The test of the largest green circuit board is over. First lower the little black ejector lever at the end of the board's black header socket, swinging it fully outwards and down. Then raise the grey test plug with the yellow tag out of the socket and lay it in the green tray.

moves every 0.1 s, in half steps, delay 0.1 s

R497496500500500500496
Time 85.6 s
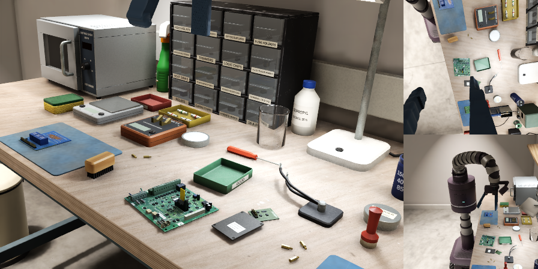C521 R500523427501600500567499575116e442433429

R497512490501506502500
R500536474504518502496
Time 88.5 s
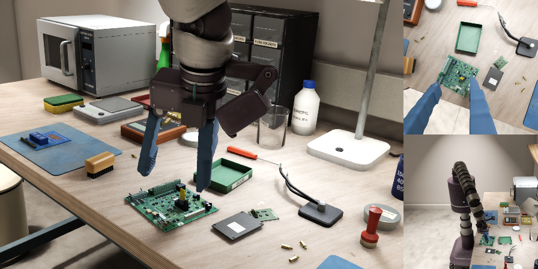C521 R503581404502597524596504474081e449482402

hold
hold
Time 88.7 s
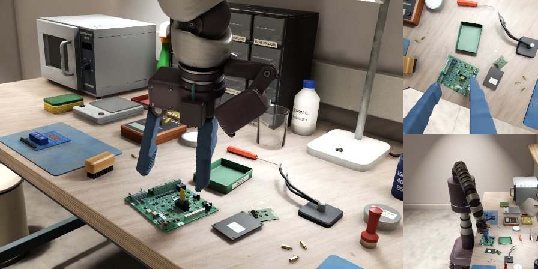C521 R503580404502597524596504474081e449481402

R484510506
R471524511502498499500
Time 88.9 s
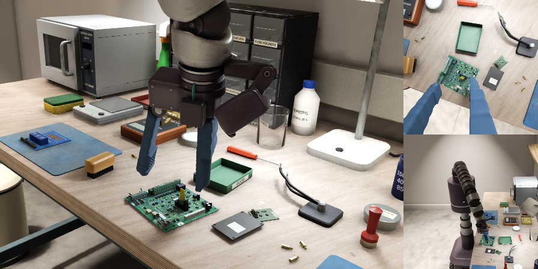C521 R503581404502597524596504474081e449481402

R472524510
R481520505499498498500
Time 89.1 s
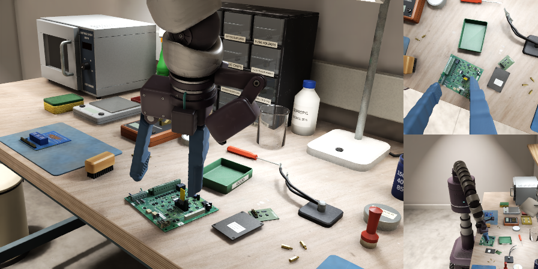C521 R499585406502597525597504475081e448479402

R488518505
R496512501
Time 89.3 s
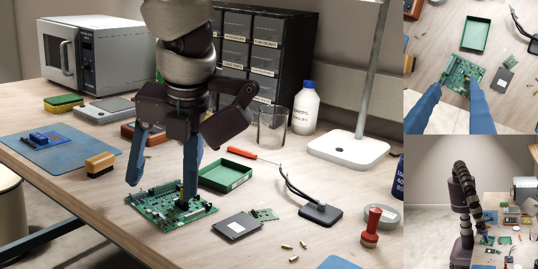C521 R498587407502597524597504475081e448479402

R497508500
R497506500
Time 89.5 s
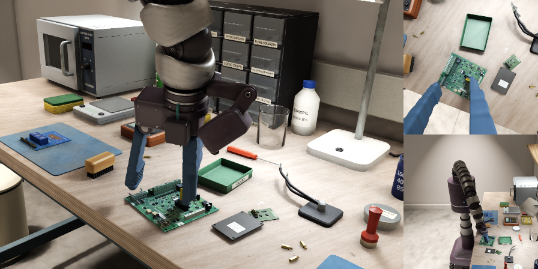C521 R497589407502597524597504475081e448481403

hold
hold
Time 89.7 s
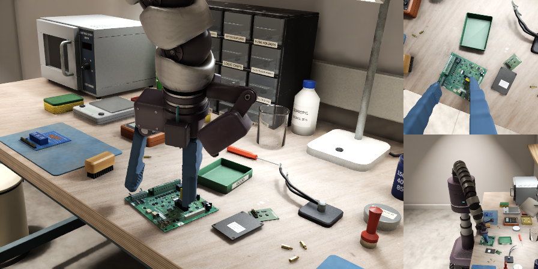C521 R497589407502597524597504475081e448481403

R499502498
R499506498
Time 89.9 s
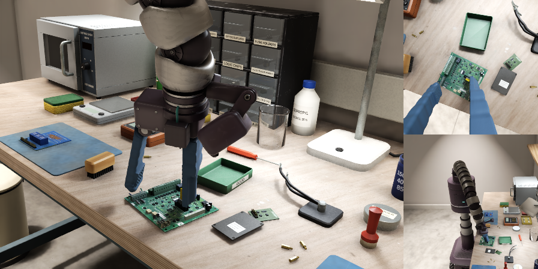C521 R497589407502597524597504475081e448481403

R500508497
R500510497
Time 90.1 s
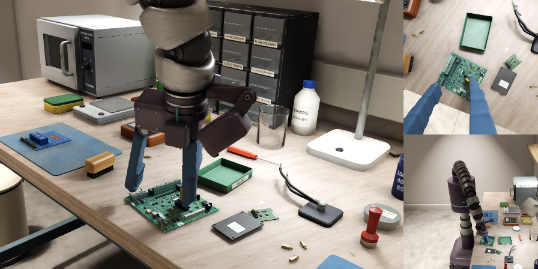C521 R498589407502597524597504475081e448482402

R502512496
R502512496
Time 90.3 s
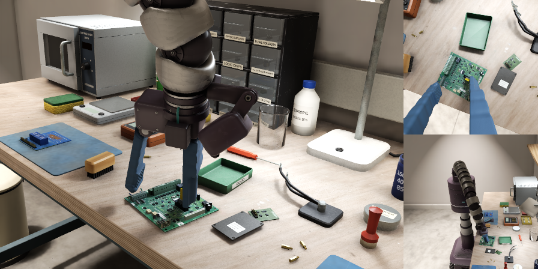C521 R498589406502597524597504475081e448482402

R500514497
R497514500
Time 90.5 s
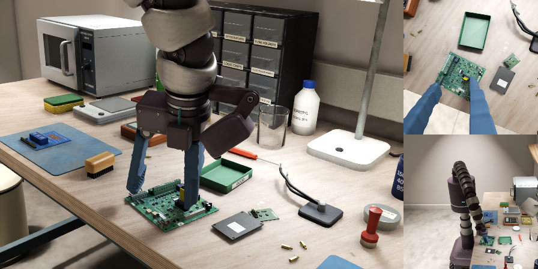C521 R499590405503597524597504475081e448483402

R497512503
hold
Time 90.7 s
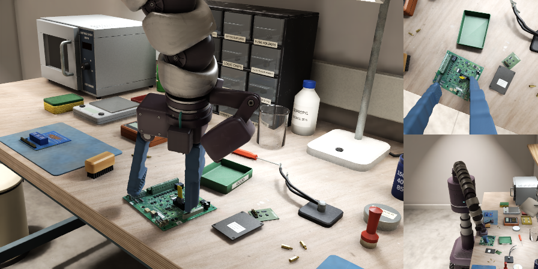C521 R499591405502597524597504475081e448484402

R498506501
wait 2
R498498501
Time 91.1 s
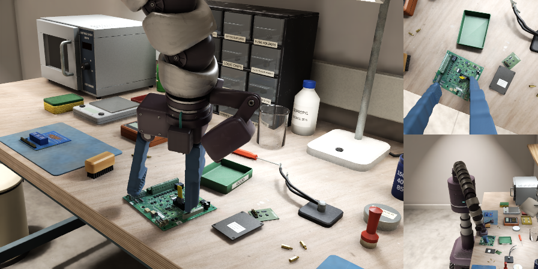C521 R499591405502597524597504475081e448485402

R498490501499498498496
R500484503495494491500
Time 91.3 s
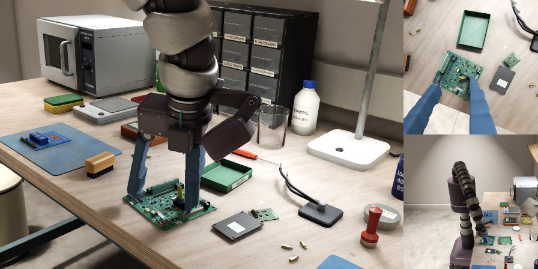C521 R499590405502597524597503476079e448484402

R498482501492488484494
R497482500489486478500
